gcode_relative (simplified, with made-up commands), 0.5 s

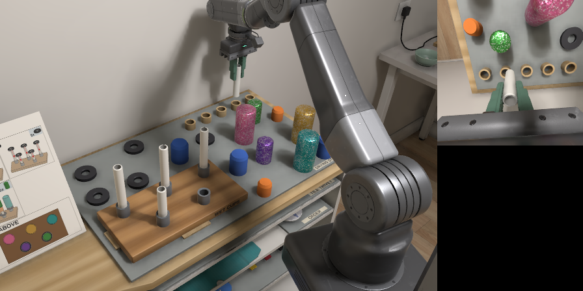R 756 22 146, 0 0 -100, -35 94 0, 20. Base. Camera -401 497 839, 74 -27 -62, -32 -95 3

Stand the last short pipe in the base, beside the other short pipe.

G91 G1 X-88.9 Y52.1 Z62.8 A0.0 B0.0 C0.0 S0.9
